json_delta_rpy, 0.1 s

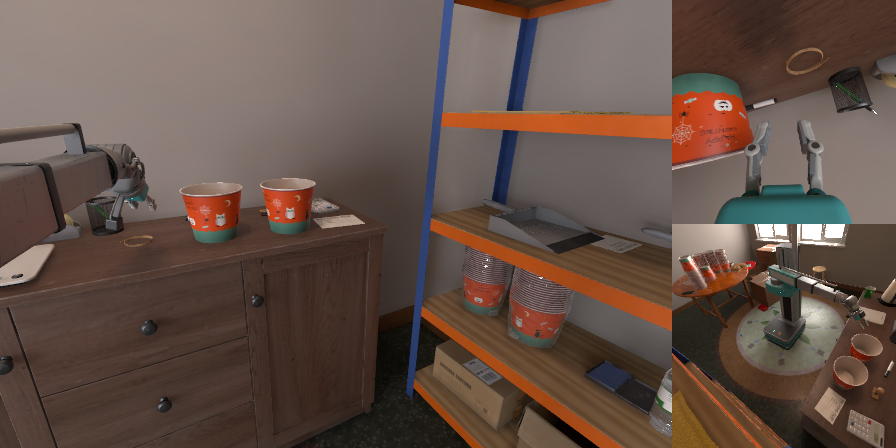R 279 931 123, 18 73 -66, -92 36 15, 30. Camera 309 7 347, 46 83 -32, 88 -48 1

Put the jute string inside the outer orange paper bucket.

{"arm": {"position": {"x": -5.1, "y": 0.3, "z": -4.1}, "rotation": {"roll": -1.9, "pitch": -1.6, "yaw": 2.1}}}
